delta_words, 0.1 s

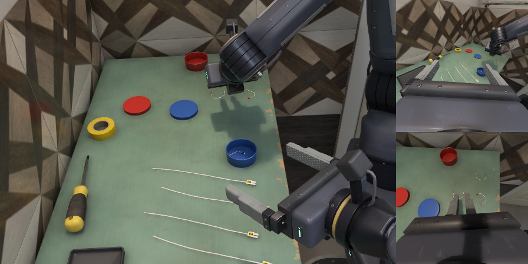R 22 583 847, -13 71 69, 98 0 18, 15. L 61 441 414, -63 18 75, 77 2 64, 110. Camera 1493, -5 66 75, 100 8 0

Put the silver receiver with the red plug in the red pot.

R left 3 down 17 away 29 cw 6 L right 0 tipaway 0
